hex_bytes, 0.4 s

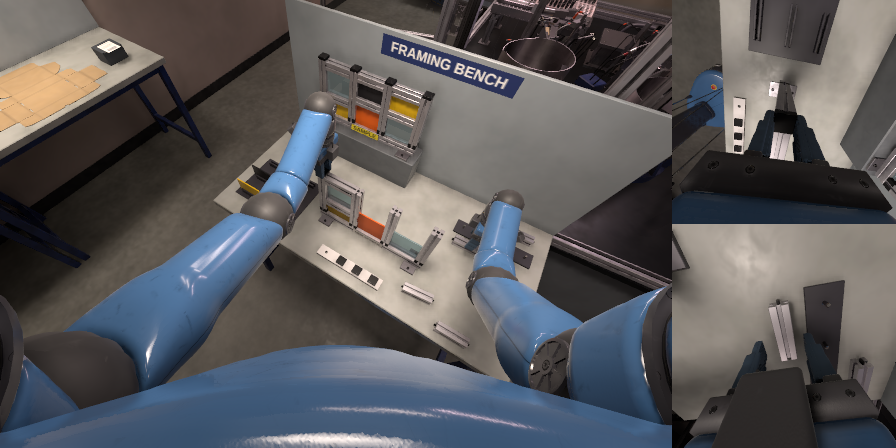R 473 848 433, 0 100 0, 53 -1 85, 54. L -39 659 581, -1 100 1, 55 0 83, 29. Base. Camera 910, 0 86 50, 100 0 0

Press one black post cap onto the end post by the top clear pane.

8008008008008008006BC8017FF84A800800800CD6800800800
